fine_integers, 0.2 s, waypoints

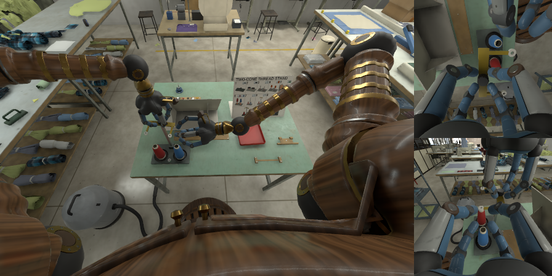R 493 37 296, 26 91 -31, 62 -40 -67, 40, tips 0 -29 179, 30 0 179, 0 30 179, -30 0 179. L 585 134 302, 0 0 -100, -88 -47 0, 37, tips 0 29 178, 28 0 179, 0 -28 179, -29 0 179. Base. Head -11 58. Camera 104 -14 861, 51 -10 -85, -20 -98 0
49326,3696,29565,-18890,-4864,-7184,3981,0,-2947,17923,2980,-4,17881,23,2994,17892,-2980,35,17901,58460,13374,30244,26932,-16127,-36,3744,0,2885,17843,2833,16,17869,-42,-2818,17866,-2889,-23,17886,0,0,0,-1995,10203

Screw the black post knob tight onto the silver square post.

49313,3691,29586,-18889,-4859,-7183,4015,0,-2960,17940,2941,-4,17883,23,2984,17896,-2969,36,17905,58379,13385,30276,29510,-10691,-44,3717,0,2835,17787,2853,16,17881,-42,-2831,17862,-2902,-29,17883,-13,-5,1,-2007,10204
